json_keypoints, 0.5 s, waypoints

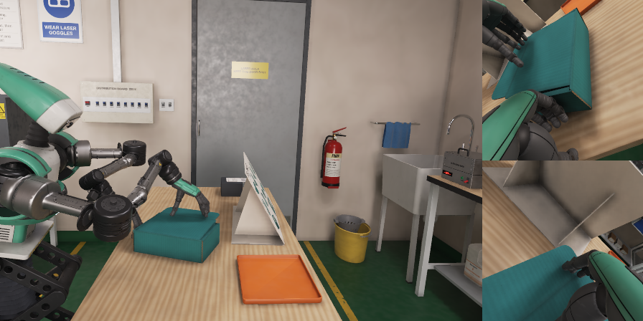R 561 -11 105, -3 -1 -100, 100 1 -3, 96, tips 15 -11 123, 21 102 125, 4 106 125, -13 105 122, -28 103 103. L 342 -29 40, -1 1 -100, -100 0 1, 39, tips 15 -19 124, 21 -74 125, 4 -74 125, -13 -74 122, -28 -77 110. Base. Camera 463 -1232 546, 22 95 -20, 97 -22 3
{"right": {"points": [564.8, -10.6, 224.5, 503.4, -11.9, 106.2, 619.4, -10.5, 102.8], "thumb": [15.0, -11.1, 123.0], "index": [20.9, 102.0, 125.4], "middle": [4.1, 106.2, 125.2], "ring": [-12.8, 105.1, 121.5], "little": [-28.0, 103.4, 102.8]}, "left": {"points": [343.8, -30.3, 160.2, 312.5, -29.2, 40.7, 371.9, -29.5, 39.9], "thumb": [15.0, -19.5, 124.1], "index": [21.3, -74.3, 125.2], "middle": [4.4, -73.6, 125.2], "ring": [-12.9, -74.4, 121.9], "little": [-27.8, -76.9, 109.6]}, "base": [0.0, 0.0, 0.000]}

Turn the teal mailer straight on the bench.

{"right": {"points": [565.2, -10.1, 224.3, 503.9, -11.3, 106.1, 619.6, -10.0, 102.7], "thumb": [15.0, -11.4, 123.9], "index": [21.1, 105.3, 123.9], "middle": [4.3, 104.6, 125.5], "ring": [-12.7, 105.2, 121.5], "little": [-28.1, 103.7, 102.3]}, "left": {"points": [355.3, -37.3, 145.9, 324.4, -37.7, 26.1, 384.7, -37.3, 25.7], "thumb": [15.5, -19.3, 124.0], "index": [20.7, -74.0, 124.9], "middle": [3.4, -74.6, 125.2], "ring": [-12.8, -74.5, 121.9], "little": [-27.7, -77.1, 109.6]}, "base": [0.1, -0.1, 0.000]}
